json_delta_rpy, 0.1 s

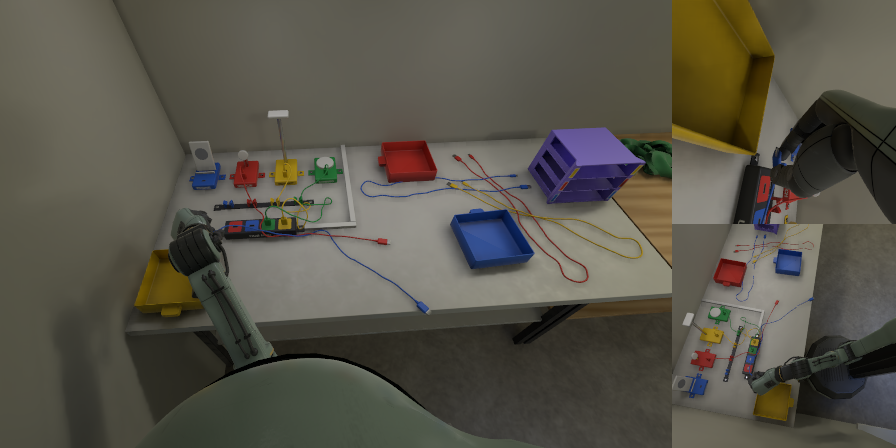R 665 135 70, 53 -42 -74, 65 76 4, 1, tips 18 43 148, 21 71 150, 8 54 76, -13 51 67. Base. Head -17 51. Camera 102 -22 720, 59 -18 -78, -29 -96 0

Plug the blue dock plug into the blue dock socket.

{"arm": {"position": {"x": 1.5, "y": -1.6, "z": -6.0}, "rotation": {"roll": -1.4, "pitch": -1.4, "yaw": 0.0}, "grip": 0.00, "ring": {"ring_x": 0.0, "ring_y": 0.5, "ring_z": 0.9}}}
